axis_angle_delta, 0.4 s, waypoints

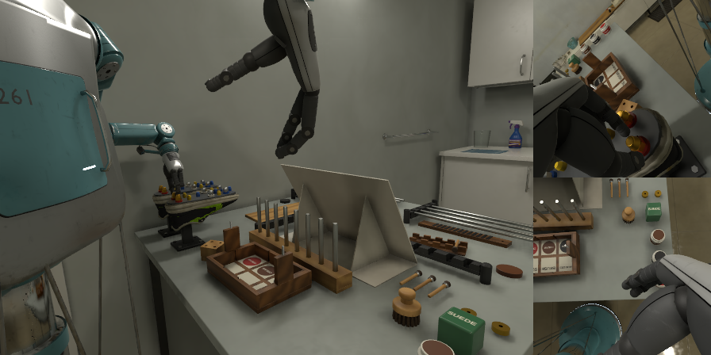R 412 -6 423, -72 23 -65, 69 19 -70, 96, tips 15 -12 123, 21 106 124, 4 106 125. L 32 566 190, 0 0 -100, -71 70 0, 12, tips 15 -28 124, 15 -66 125, 6 -44 71. Base. Camera 482 -394 416, -13 97 -18, 99 13 -4

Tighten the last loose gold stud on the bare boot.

right position: 0.0 0.0 0.0; thumb: 0.0 0.0 0.0; index: 0.0 0.0 0.0
left position: -0.1 0.1 0.1; rotation: 0.00 0.00 1.00 53.2; gripper: 1.2; thumb: 0.0 0.0 0.0; index: 0.0 0.0 0.0; middle: 0.0 0.0 0.2
base: 0.0 0.0 0.0
